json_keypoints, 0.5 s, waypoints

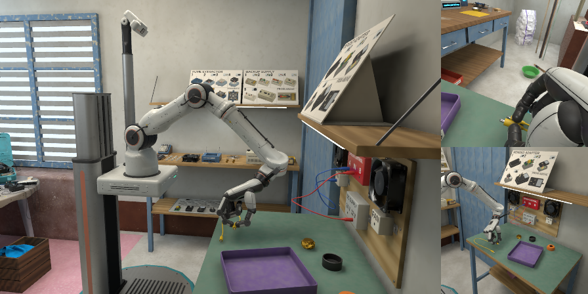R 530 -310 827, -4 -46 -89, -99 -7 8, 0, tips 25 59 154, 26 84 156, 9 64 88, -14 62 79, -31 59 71. Base. Camera 604 -1299 1297, -13 98 -18, 99 13 1
{"arm": {"points": [534.1, -254.9, 933.7, 539.5, -308.8, 826.1, 519.6, -310.3, 827.7], "thumb": [24.9, 58.9, 154.3], "index": [26.4, 84.3, 155.6], "middle": [9.4, 64.2, 88.4], "ring": [-14.2, 61.6, 78.8], "little": [-31.4, 59.4, 71.5]}, "base": [0.0, 0.0, 0.000]}

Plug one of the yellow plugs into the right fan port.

{"arm": {"points": [540.4, -265.9, 950.6, 551.6, -319.9, 843.6, 531.9, -323.2, 845.1], "thumb": [26.9, 74.0, 145.3], "index": [27.4, 71.2, 149.6], "middle": [9.4, 63.9, 88.2], "ring": [-14.4, 62.4, 78.1], "little": [-31.3, 59.7, 71.0]}, "base": [-0.1, -0.1, 0.000]}
